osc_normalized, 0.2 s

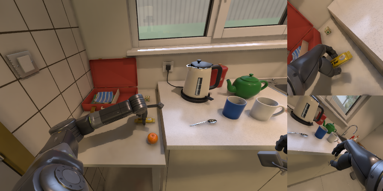R 486 -80 1022, 42 5 -91, 90 10 42, 20, tips 15 29 124, 23 64 125, 6 65 125, -10 40 66, -21 39 60. L 470 433 857, 0 0 -100, -76 -65 -1, 43, tips 15 -18 124, 24 -75 125, 6 -76 125, -10 -40 67, -21 -39 60. Base. Head 43 28. Camera 103 63 1354, 60 60 -53, 67 -74 -6

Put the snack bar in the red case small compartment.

[0.000, 0.000, 0.000, 0.000, 0.000, 0.000, 0.58, 0.000, 0.000, 0.000, 0.000, 0.000, 0.000, 0.000, 0.000, 0.000, 0.000, 0.000, 0.000, 0.000, 0.000, 0.000, 0.000, 0.000, 0.000, 0.000, 0.000, 0.000, 0.26, 0.001, -0.015, 0.000, 0.000, 0.017, 0.000, 0.000, 0.024, 0.000, 0.000, 0.000, 0.000, 0.000, 0.000, 0.000, 0.000, 0.000, 0.000, 0.000, 0.000]
